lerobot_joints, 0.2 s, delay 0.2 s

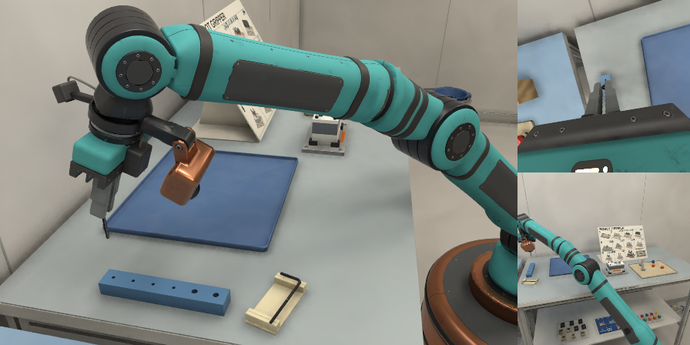R joints -55 44 28 -13 92 -139, 690 799 148, 33 7 -94, 20 -98 0, 7. Camera 254 1189 495, 39 -78 -48, -90 -44 -2
{"j1.pos": -54.6, "j2.pos": 44.0, "j3.pos": 28.3, "j4.pos": -13.2, "j5.pos": 92.3, "j6.pos": -139.4, "grip.pos": 6}

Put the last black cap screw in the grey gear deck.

{"j1.pos": -53.8, "j2.pos": 32.8, "j3.pos": 45.6, "j4.pos": -15.5, "j5.pos": 88.6, "j6.pos": -130.5, "grip.pos": 0}
